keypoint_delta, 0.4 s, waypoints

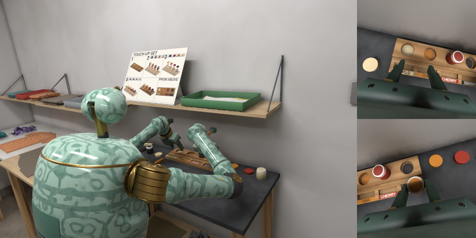R 124 542 1084, 35 83 43, 78 0 -63, 43. L -55 531 1236, 35 82 45, 78 0 -62, 60. Base. Camera 613, -2 28 96, 100 9 0

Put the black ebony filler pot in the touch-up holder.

R459501530509498494495498506 L440499531500502498500502498 B500500500
